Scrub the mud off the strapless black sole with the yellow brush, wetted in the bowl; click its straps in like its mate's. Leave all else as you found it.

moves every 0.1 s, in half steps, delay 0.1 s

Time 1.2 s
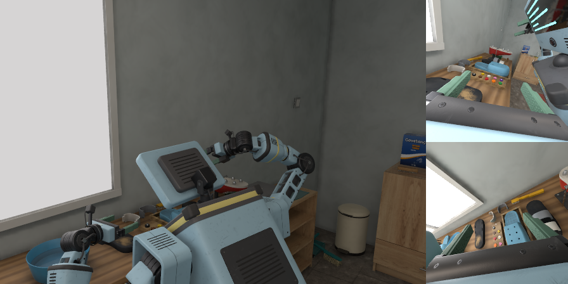C513 R493609634424550541562538569110e601612636 L422646557551507586586500449110e401703462

hold
R517500507
R545498518
R577496532
R602496543
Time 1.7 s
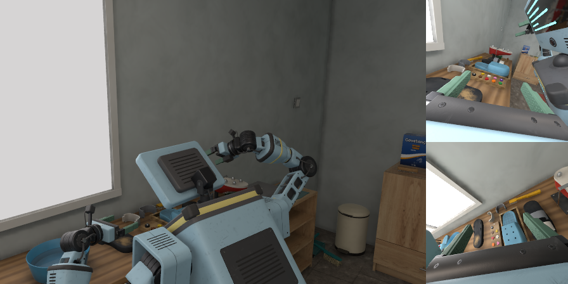C513 R502608638423550541562538569110e607620637 L422646557551507586586500449110e401703462

R614496547
R616496548500502500500
R616496548
R617496550
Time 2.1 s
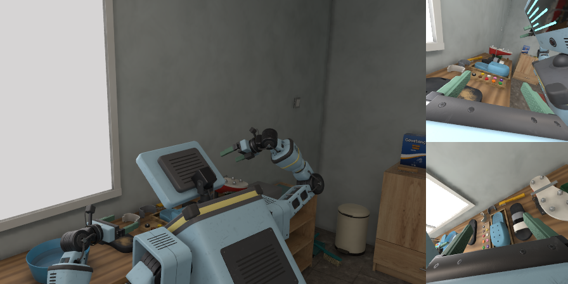C513 R527607648423549541561539569110e615641639 L422646557551507586586500449110e401703462

R616496548
R614496547
R599494540
R574496531
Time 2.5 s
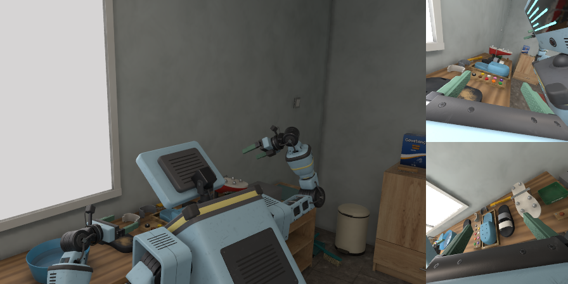C513 R551607658423549540561539569110e617653639 L422646557551507586586500449110e401703462

R545498518
R517498507
hold
hold
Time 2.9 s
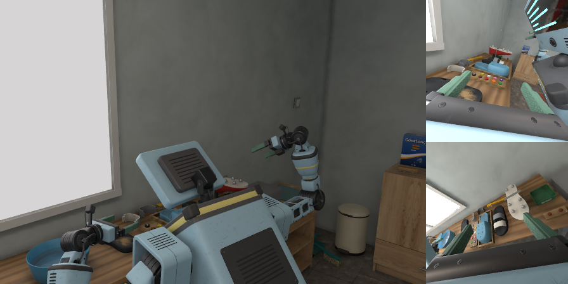C513 R557607660423550540561539569110e617654639 L422646557551507586586500449110e401703462

hold
R500498500 L500498500
R500492500e501490497 L500490500e501490497
R502482499e503482497 L502482499e503480497
R501474497e504474494 L501476497e505474496
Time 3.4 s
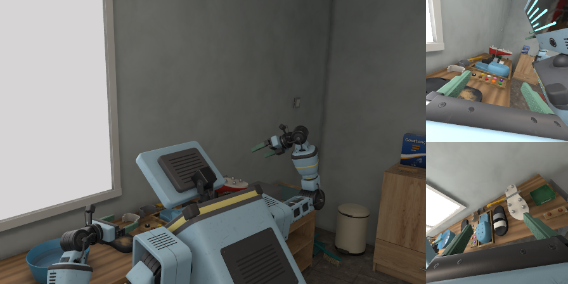C513 R557606660423550541561538569110e617653639 L422645557551507586586500449110e401702462

R502468499e504468494 L499470498e504466494
R502462499e506462494 L500462500e502458495
R502454499e506454494 L500454500e501452496
R500450500e506448492 L500448500501500502500e497446497
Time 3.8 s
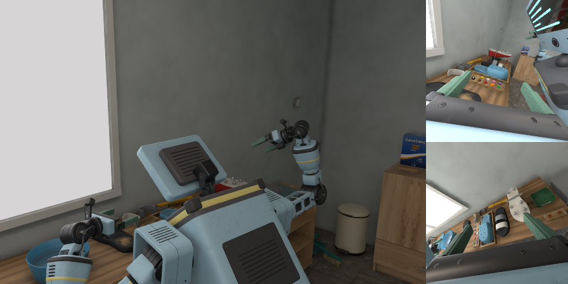C513 R557597660423550541561538569110e619643637 L422637557551507586586500449110e401691461

R500450500e506450492 L500448500e497446497
R500454500e506454494 L500454500e501452496
R500456500e506458494 L500458500e502456495
R500460500502502499500e504460494 L500460500e503458497
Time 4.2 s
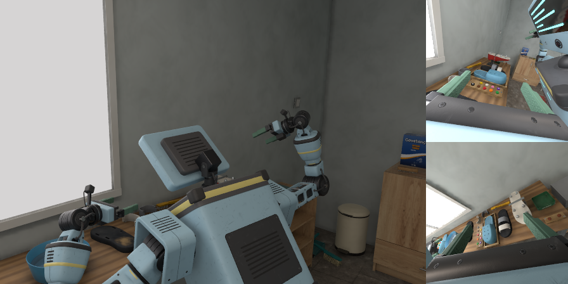C513 R557586660423550540561539569110e620632636 L422626556551507586586501449110e401680460

R500458500e504458494 L500458500e501456497
R500454500e504454494 L500454500e499454498
R500458500e504458494 L500458500e501456497
R500460500e504460494 L500460500e501458497
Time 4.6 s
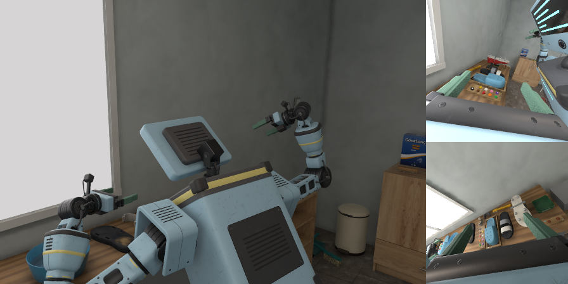C513 R557577660424550541562538569110e621622635 L422616556551507586586501449110e401670460

R500460500e504460494 L500460500e501458497
R500458500e504458494 L500458500e499458498
R500458500501500502500e504458494 L500458500e500458500
R500460500e503460497 L500458500e502460499
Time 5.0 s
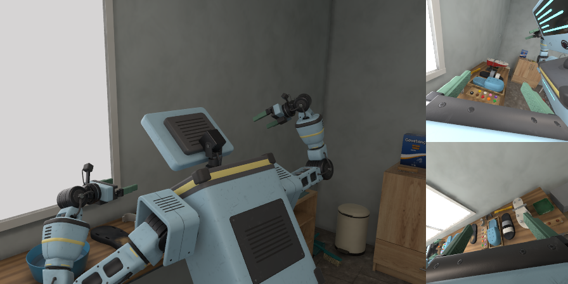C513 R557569660424550541562538569110e622615634 L422608556551507586586500449110e401663460

R500458500e503458497 L500458500e502458499
R500454500e504452494 L500454500e501454497
R500454500e504452494 L500454500e501454497
R502454499e506454494 L500454500e501454497
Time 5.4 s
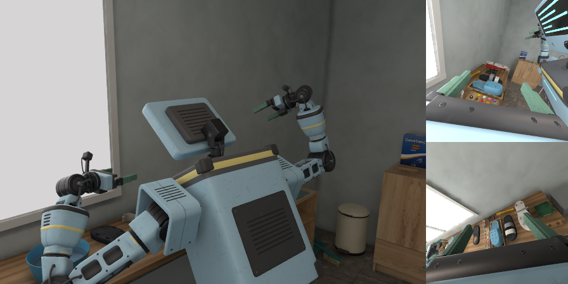C513 R557559660423549541562538569110e623605632 L422599556551507586586501449110e401653460

R502456499e506454494 L500454500e503454497
R502454499e506452492 L500454500502500499500e503454497
R500458500e506456494 L500458500e504458499
R499460498e506460494 L500462500e504460499
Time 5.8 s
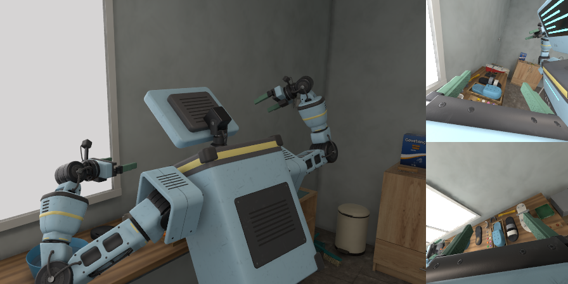C513 R558549659423549541562538569110e624595631 L423588556551506586586501449110e402643459

R501460497e507460491 L502460499e504458499
R502462499e509460490 L502462499e506458498
R502462499e509460490 L500462500e508460497
R500460500e509458490 L500460500e508456499
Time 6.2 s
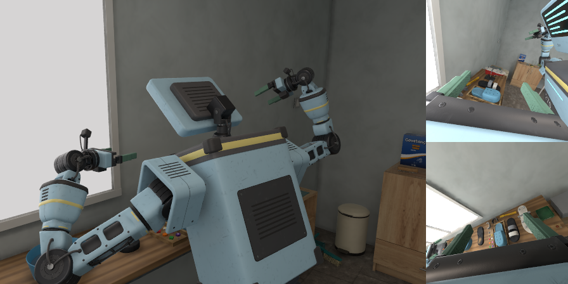C513 R558539659423549541561538569110e626583629 L423579556551506586586501449110e403632459

R500460500e511456488 L500460500e509454497
R501462502e514456485 L500462500e511456496
R501466502e516458484 L500466500e513458495
R499474503e516464484 L498474501e517462494
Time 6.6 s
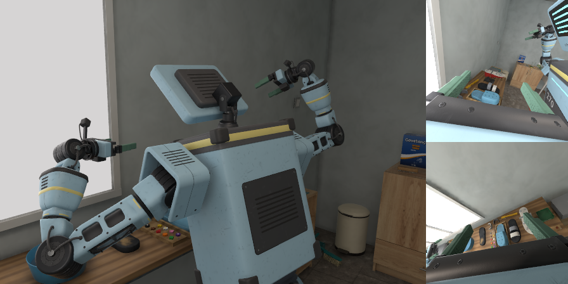C513 R558531659423549541561538569110e629573625 L423570556551506586586501449110e406623458

R497486503e512472487 L497484503498500501500e513472493
R496492506499500498500e507482491 Le507482495
R496502506e501492497 L497504503497500499500
R497502503
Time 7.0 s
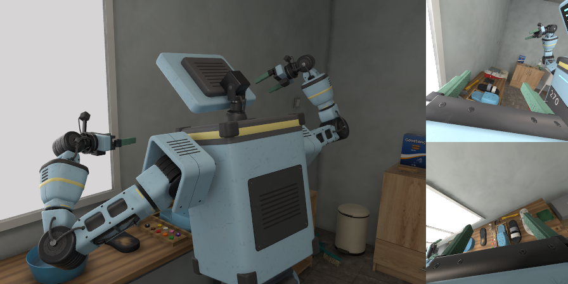C513 R557528660424550541562538569110e630569624 L422568557551507586586500449110e408619457

hold
hold
hold
B500499500
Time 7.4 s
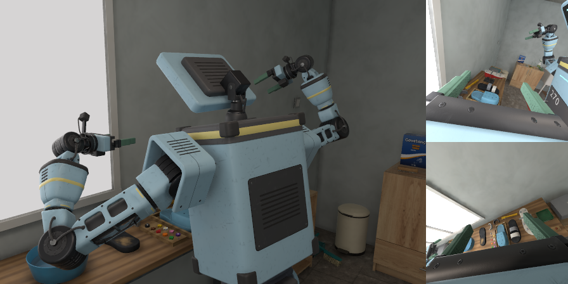C513 R557528660424550541562538569110e630569624 L422568557551507586586500449110e408618457

B501496500
B502493500
B503490500
B504487500
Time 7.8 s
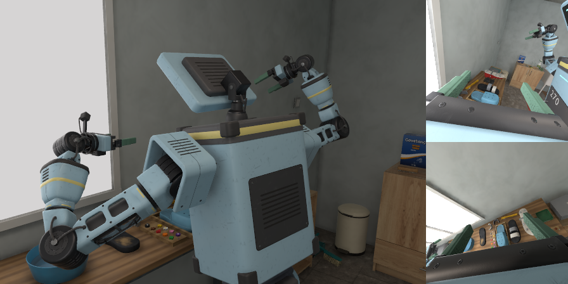C513 R558528662424550541562538569110e632569626 L423568558551507586586500449110e409618459

B505484500
B505482500
B506480500
B507477500
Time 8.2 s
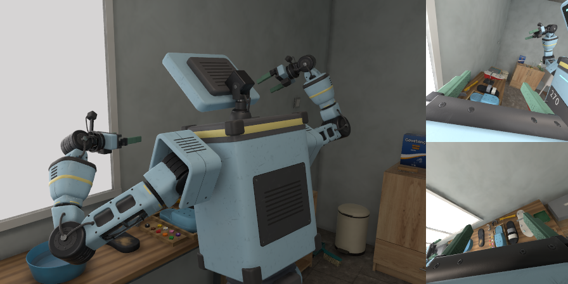C513 R562528668424550541562538569110e636569633 L427568565551507586586500449110e413618466

B508475500
B508473500
R501500502 B508471500
B509468500
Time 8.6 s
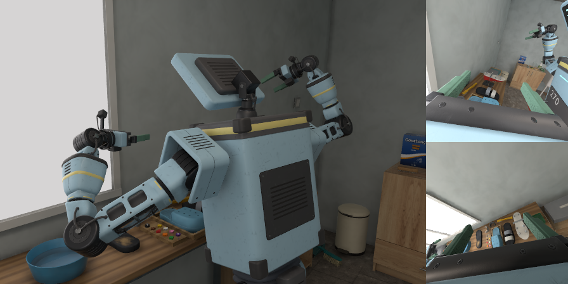C513 R568528678424550541562538569110e643569643 L433568575551507586586500449110e420618477

B510467500
B510465501
L501500502 B511464501
B511464500
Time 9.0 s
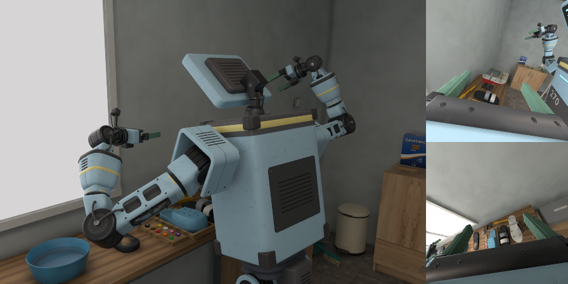C513 R576528692424550541562538569110e651569657 L442567588551507586586500449110e428618490

B511462500
B511462500
B512461500
B512460500
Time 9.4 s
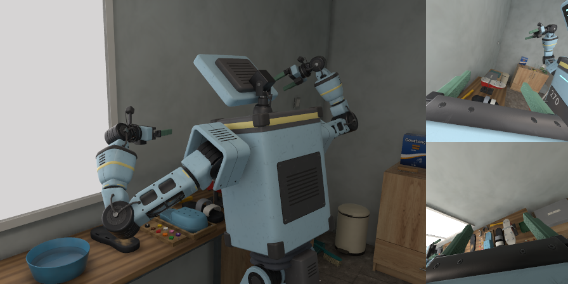C513 R584528704424550541562538569110e658569668 L450567601551507586586500449110e435618501

B512460500
B511461500
B511461500
B511462500
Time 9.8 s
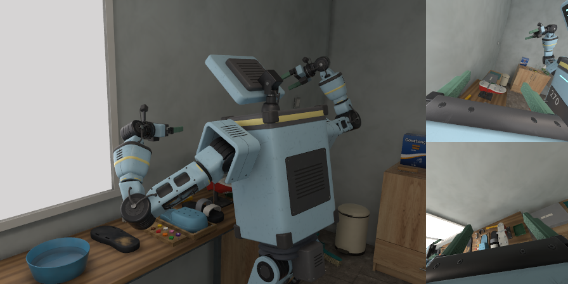C513 R594528720424550541562538569110e667569683 L459567616551507586586500449110e445618516

B511463500
B511463500
B511464501
B510466501
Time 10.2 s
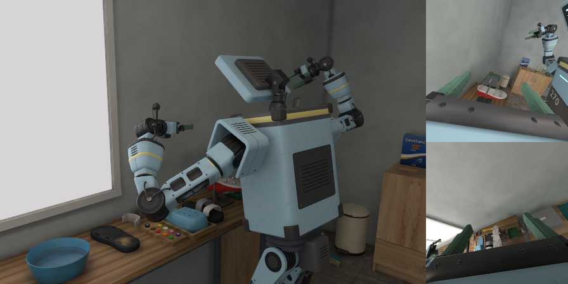C513 R604528736424550541562538569110e679569701 L469567633551507586586500449110e456618534

B510467500
B509469500
B509471500
B508472500
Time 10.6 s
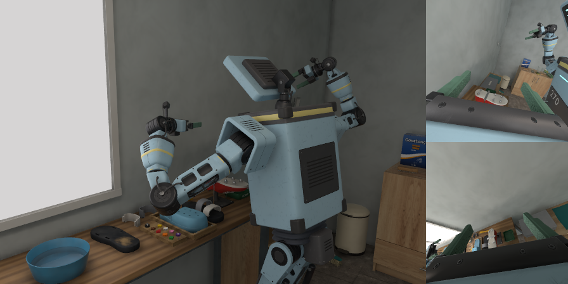C513 R611528749423550541562538569110e686569714 L477567645551507586586500449110e464618546

B507474500
B507477500
B506480500
B505483500
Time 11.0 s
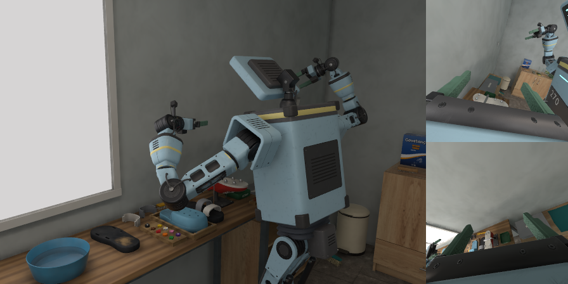C513 R618528759423550541561538569110e692569723 L484567655551507586586500449110e470618556

B504485500
B504488500
B503490500
B502493500
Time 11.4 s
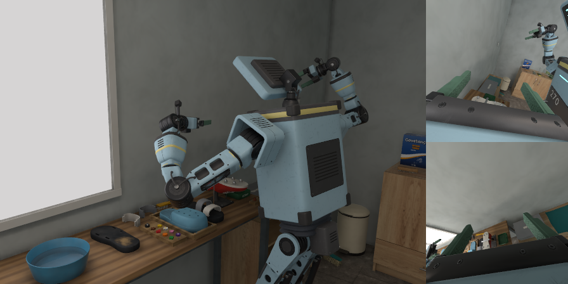C513 R621528764423550541561538569110e695569728 L487567660551507586586500449110e473618561

B501496500
hold
hold
hold
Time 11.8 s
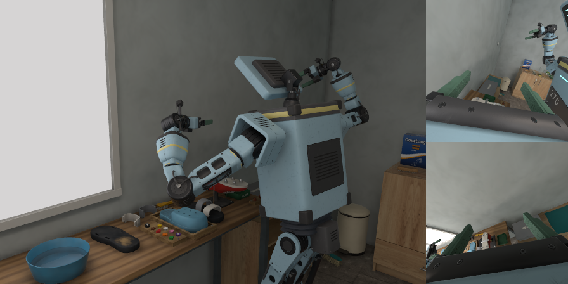C513 R622528765423550541561538569110e696569729 L488567661551507586586500449110e473618562

hold
hold
L491522505493500509460
L479548512486498520460
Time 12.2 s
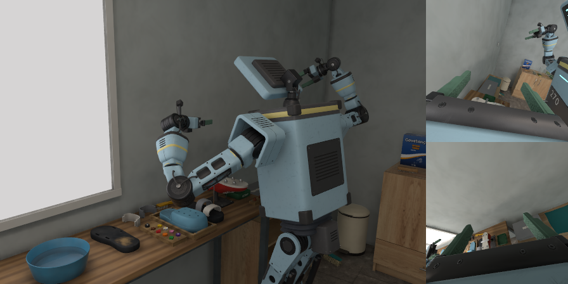C513 R622528765423550541562538569110e696569729 L487567661551507586586500449110e473618561

L465574521481498526460
L456592526478498529462
L450604528476498529500
L448606527476500529500
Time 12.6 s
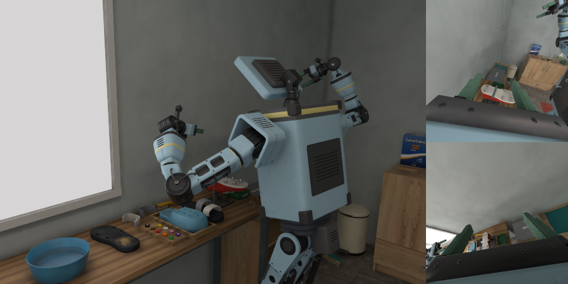C513 R622528765423550541562538569110e696569729 L481582665547527584586509449058e472615561

L448606527476500528500
L449606529478500527500
L448606527478502527500
L450604526478502527500
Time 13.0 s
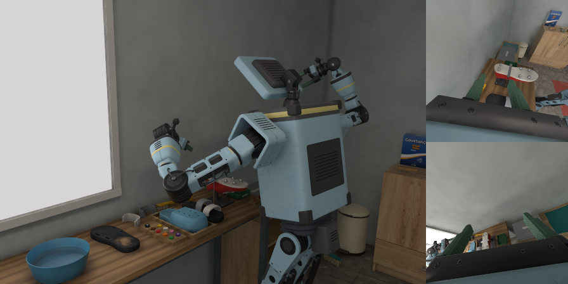C513 R622528765423550541562538569110e696569729 L469606671539550577583518447048e470615565

L448604527477502525500
L450604526475504526500
L449602524475504526500
L449602524477504525500
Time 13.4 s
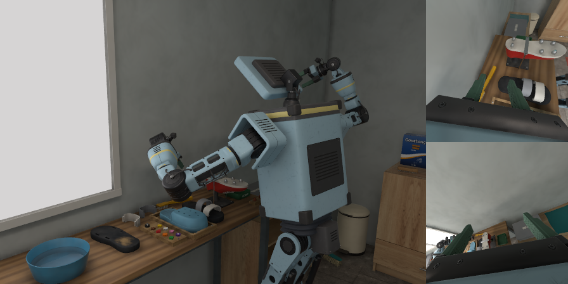C513 R622528765424550541562538569110e696569729 L457632678528572564576524440048e468617576

L447602525475506526500
L447602525473506526500
L449598524474506524500
L452592521474506524500
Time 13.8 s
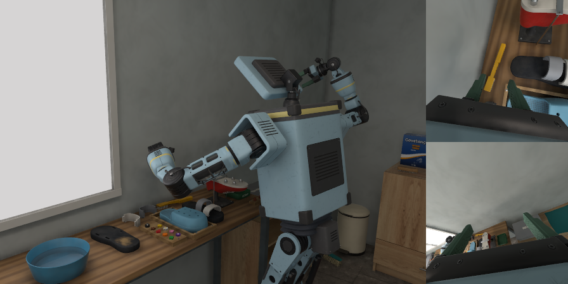C513 R622528765424550541562538569110e696569729 L445654683516586548569525432048e468618590

L463570515476506521500
L475544509481504517500
L489520504491502510500
L496506501
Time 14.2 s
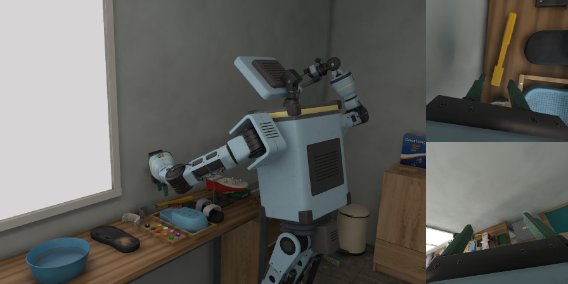C513 R622528765424550541562538569110e696569729 L438667686506594533563522425048e469618598

hold
L500500500500500500500
L501504502
L500526506
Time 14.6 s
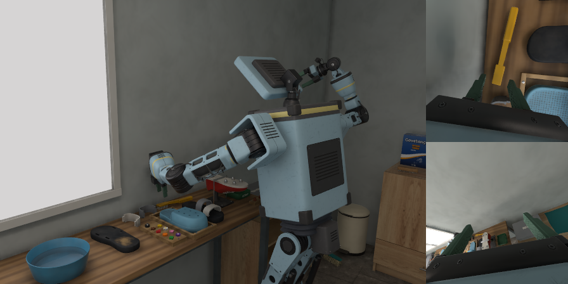C513 R622528765423550541562538569110e696569729 L437668686505595532562523425048e469618599

L499548509
L496556508500502500500e515522520
L496550508
L499546504
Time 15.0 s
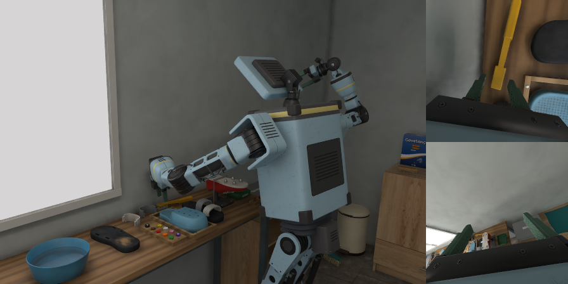C513 R622528765423550541562538569110e696569729 L437678687505595532561522424048e472622603

L501536502
L499524498
hold
L500500500
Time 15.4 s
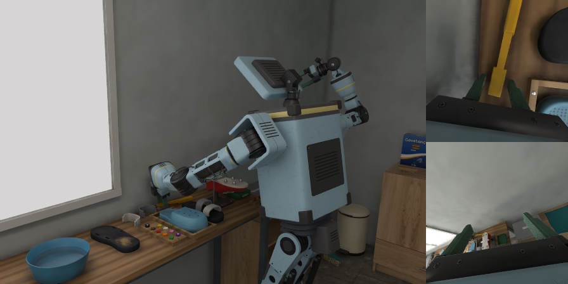C513 R622528765423550541562538569110e696569729 L437684688505595532561523424048e473623604

hold
L500500500500500500460
L500500500500500500460
L500500500500500500460
L500500500500500500471
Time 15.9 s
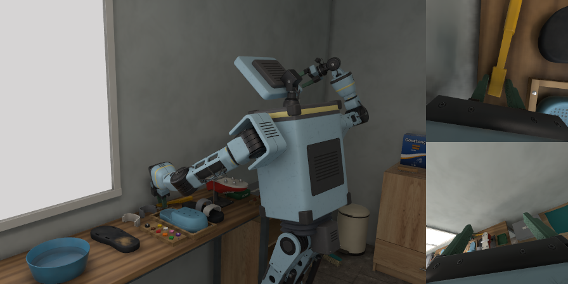C513 R622528765423550541562538569110e696569729 L437684688505595532561523424029e473623604

L500494500
L500472500
L500448494
L504434469
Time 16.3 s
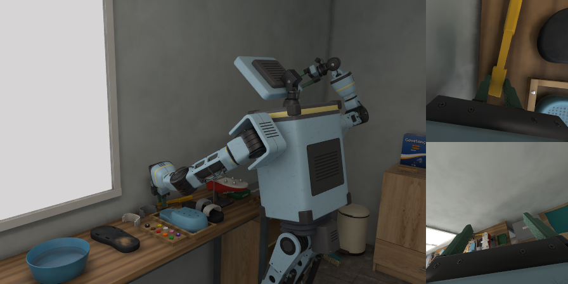C513 R622528765423550541562538569110e696569729 L437682688505595532561523424028e473622604

L506432439
L503438410499496498500
L497444393497488497500
L491452384493474498500
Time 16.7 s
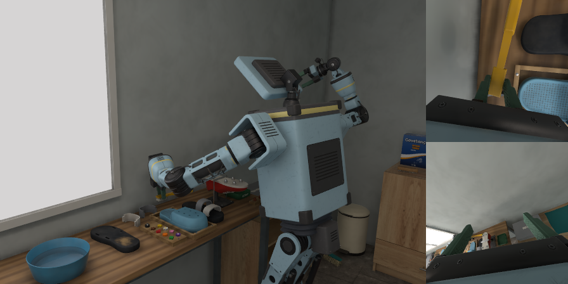C513 R622528765423550541561538569110e696569729 L438666673504595532563522426028e468617583

L486460382489458498500
L479464380487446498500
L474468382485440501500e508458414
L469472382488434502500
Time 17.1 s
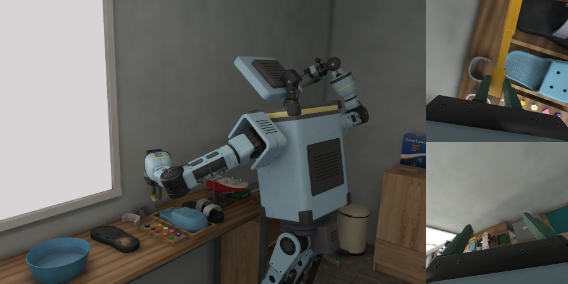C513 R622528765423550541561538569110e696569729 L434657647495597524585517449028e468608561

L467474382489432504500
L466478385492430507500
L463480388495428510500
L458480385496426512500
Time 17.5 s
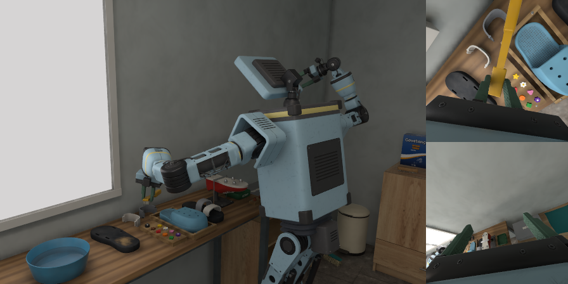C513 R622528765423550541561538569110e696569729 L427652622482598511598519497028e472593544

L454482387498426513500
L453484389501424516500
L451486390503424520500
L449488395506426523500
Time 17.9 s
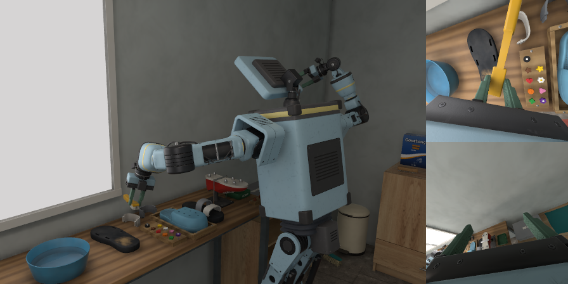C513 R622528765423550541561538569110e696569729 L417648597468595497582529550028e475573536

L446490394509426526500
L442492395511426530500
L439492398514428533500
L435496400516430535500
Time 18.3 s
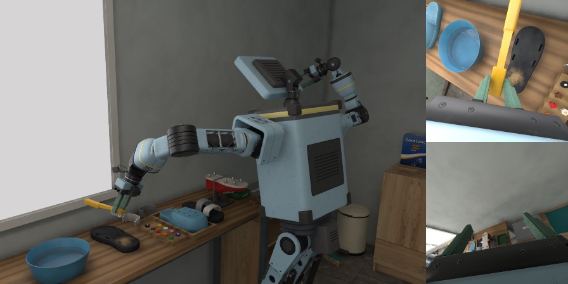C513 R622528765423550541561538569110e696569729 L407647577457589484543536583028e478564535

L430498404517434536500
L423504408518438538500
L419512414517446536500
L417526432512468523500
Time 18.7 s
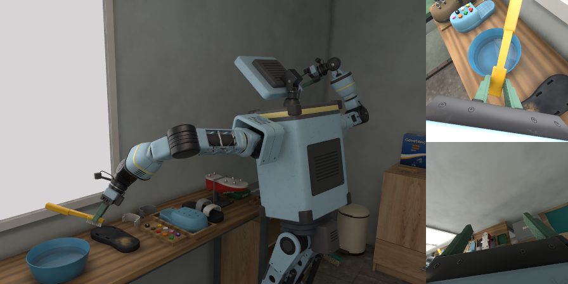C513 R622528765423550541561538569110e696569729 L389647553445577469482526595028e477569535

L419538450505488509500
L447548476
L479548495498500501500
L495530504
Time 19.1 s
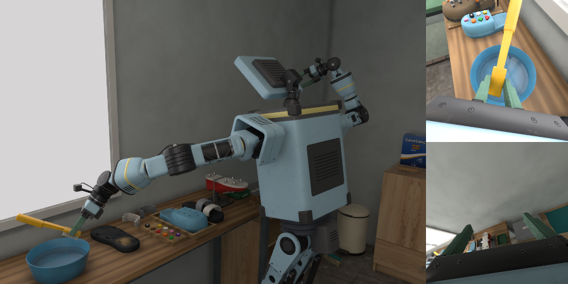C513 R621528765423550541561538569110e696569729 L375655543443575466471520594028e474586539

hold
L501502502
hold
hold
